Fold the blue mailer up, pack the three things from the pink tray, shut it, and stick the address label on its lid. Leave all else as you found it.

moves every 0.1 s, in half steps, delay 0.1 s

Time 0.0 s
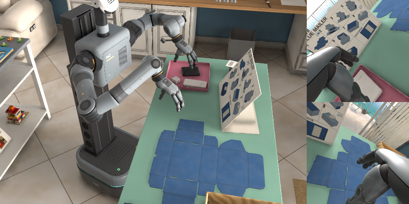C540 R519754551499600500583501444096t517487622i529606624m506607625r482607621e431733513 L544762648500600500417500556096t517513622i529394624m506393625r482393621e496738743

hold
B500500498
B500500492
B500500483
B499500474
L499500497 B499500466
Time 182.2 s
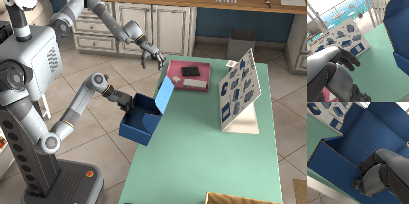C540 R467764549516599501596485475000t517541622i524555625m506554624r486542556e387750484 L497741610502598481404507526070t517497623i528410624m506410625r487460566e405674683

L498500503 B500500552
B500500558
B500500565
B500500570
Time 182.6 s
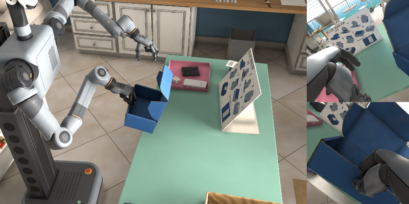C540 R468764567516599503598485490000t517541622i524555625m506554624r486542556e399750491 L488741632505598482401507511070t517497623i528410624m506410625r487460566e386674690

R499498502 L499498502 B500500575
B500500579
B500500582
B500500583
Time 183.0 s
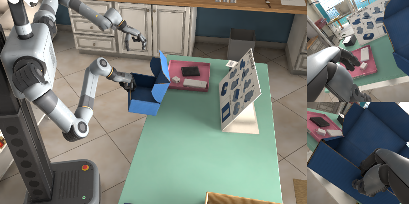C540 R465764593515599507598485511000t517541622i524555625m506554624r486542556e415750504 L471741662509598483401507490070t517497623i528410624m506410625r487460566e358674696

L498500499 B500500583
B500500582
Rt504524489i498481491m500486491r500501500 B500500580
B500500576
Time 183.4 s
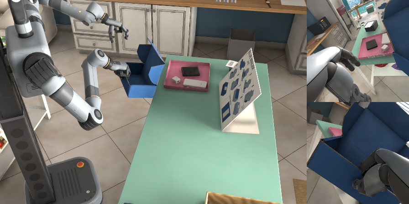C540 R455764621513599510592485535000t517541622i524555625m506554624r486542556e428750522 L444741689513598486406507466070t517497623i528410624m506410625r487460566e327674694

B500500572
L500498500502500501500 B500500567
B500500560
L501498498 B500500552
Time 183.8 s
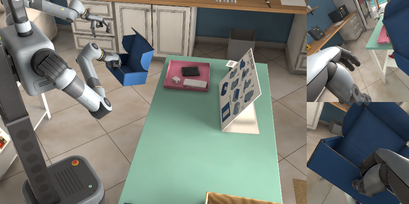C540 R441764643510599512583485554000t517541622i524555625m506554624r486543556e436750541 L415741707515598489416507446070t517497623i528410624m506410625r487460566e299674687

R501500498 L502500497 B500500544
B500500536
L503500499 B500500527
B500500517
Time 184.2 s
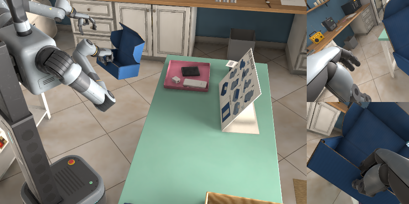C540 R429764655508599514574485565000t517541622i524555625m506554624r486543556e439750553 L395741715516598492424507435070t517497623i528410624m506410625r487460566e283674679

R504498498 L504500498 B500500507
L504500498 B505500501
B514500499
R502502501 B526500500
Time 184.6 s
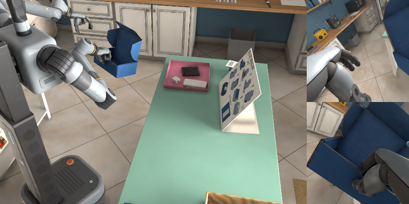C540 R427763658508599514572485568000t517541622i524555625m506554624r486543556e440750556 L391740716517598492426507433070t517497623i528410624m506410625r487460566e280674678

B537500500
B547500500
B555500500
B561500500
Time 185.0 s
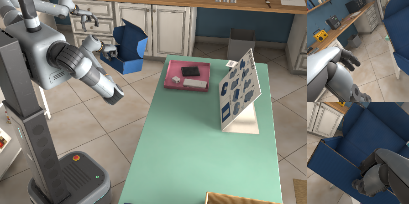C540 R437764668508599514572484568000t517541622i524555625m506554624r486543556e450750567 L401740727517598492426507433070t517497623i528410624m506410625r487460566e291675688

B565500500
B567500500
B566500501
B562500501
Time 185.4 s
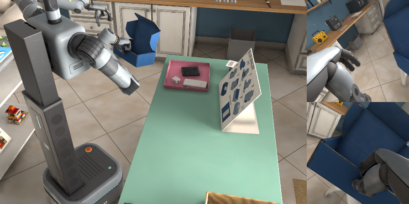C540 R457764688508599514572485568000t517541622i524555625m506554624r486543556e470750586 L421741746517598492426507433070t517497623i528410624m506410625r487460566e310675708

B557500500
B551500500
B542500500
B531500500
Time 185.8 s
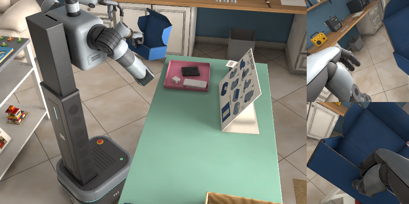C540 R475764706508599514572485568000t517541622i524555625m506554624r486543556e487750604 L439741764516598492427507433070t517497623i528410624m506410625r487460566e328675725

B520500500
hold
B501500496
B499500488
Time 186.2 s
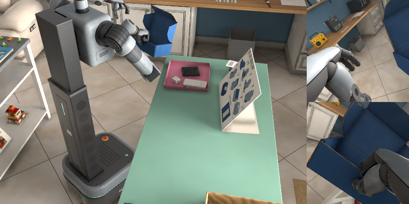C540 R482764713508599514572485568000t517541622i524555625m506554624r486543556e494750611 L446741772516598492427507433070t517497623i528410624m506410625r487460566e335675732

B499500477
L504502500500502500500 B500500467
B500500458
R504500498 L503498499 B500500451
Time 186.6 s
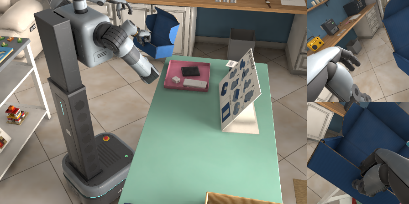C540 R486764708509599513576485563000t517541622i524555625m506554624r486543556e493750605 L453741768516598491422507437070t517497623i528410624m506410625r487460566e341674735

L501496498 B500500445
Rt505523490 B500500439
L501500498 B500500432
B500500427
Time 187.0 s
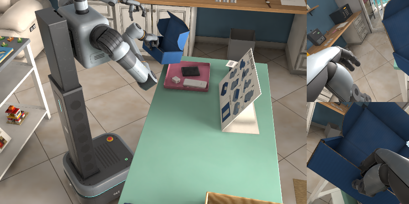C540 R499764693511599512585485551000t517541622i524554625m506554624r486543556e489750591 L476740758515598489413507451070t517497623i528410624m506410625r487460566e360675744

B500500423
R501498498501502498500 L501500498 B500500420
R499498497 B500500417
B500500416
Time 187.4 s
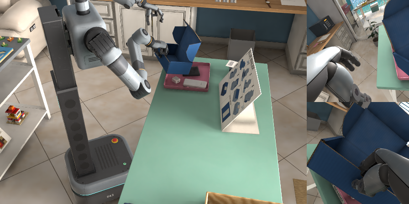C540 R513764669513599509594484530000t517541623i524554625m506554624r486543556e480750572 L505741738512598486404507472070t517497623i528410624m506410625r487460566e389675750

B500500417
B500500418
B500500420
B500500423
